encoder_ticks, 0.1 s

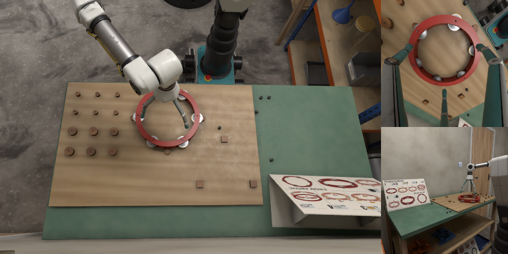R joints 124 59 -121 104 -78 81 113, 511 -271 106, 0 0 -100, -30 96 0, 175, tips 0 -96 199, 84 48 200, -83 48 200. Torso joints 257. Base. Camera 900 -238 1020, -33 5 -94, 0 100 6
3464,2721,675,3229,1156,2965,3330,175,0,-96,199,84,48,200,-83,48,200,257,0,0,2048

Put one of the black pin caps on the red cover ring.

3467,2736,675,3243,1151,2968,3324,163,0,-85,199,75,43,200,-75,43,200,257,0,0,2048
